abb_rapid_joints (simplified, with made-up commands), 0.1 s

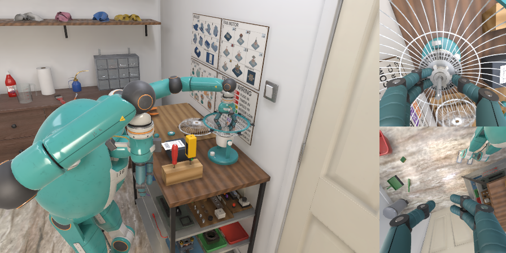R joints 115 96 -63 105 119 -116 -59, 361 -360 387, 0 -1 -100, -20 98 -1, 28, tips 0 -23 146, 12 22 147, -12 22 146. L joints 88 74 -62 70 -87 98 -147, 548 426 190, -1 1 -100, -96 -28 0, 34, tips 0 25 144, 12 -27 145, -12 -25 146. Torso joints 463. Base. Camera 548 -871 821, -13 89 -44, 99 16 3
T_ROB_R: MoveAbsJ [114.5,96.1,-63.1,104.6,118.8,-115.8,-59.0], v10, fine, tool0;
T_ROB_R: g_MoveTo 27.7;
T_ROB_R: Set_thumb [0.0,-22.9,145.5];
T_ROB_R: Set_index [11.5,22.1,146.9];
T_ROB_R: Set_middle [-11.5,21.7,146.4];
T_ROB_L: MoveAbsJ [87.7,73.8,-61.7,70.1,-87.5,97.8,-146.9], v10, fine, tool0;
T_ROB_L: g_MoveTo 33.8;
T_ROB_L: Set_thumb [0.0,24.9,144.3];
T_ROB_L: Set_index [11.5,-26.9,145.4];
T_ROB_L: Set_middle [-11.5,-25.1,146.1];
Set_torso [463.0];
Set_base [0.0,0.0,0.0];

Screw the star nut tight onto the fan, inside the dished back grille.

T_ROB_R: MoveAbsJ [114.5,96.1,-63.1,104.5,118.7,-115.8,-59.1], v10, fine, tool0;
T_ROB_R: g_MoveTo 27.9;
T_ROB_R: Set_thumb [0.0,-23.0,145.5];
T_ROB_R: Set_index [11.5,22.5,146.9];
T_ROB_R: Set_middle [-11.5,21.8,146.4];
T_ROB_L: MoveAbsJ [87.7,73.5,-61.4,69.8,-87.9,98.0,-163.5], v20, fine, tool0;
T_ROB_L: g_MoveTo 19.1;
T_ROB_L: Set_thumb [0.0,-1.2,132.8];
T_ROB_L: Set_index [11.5,-10.8,140.6];
T_ROB_L: Set_middle [-11.5,-1.8,137.4];
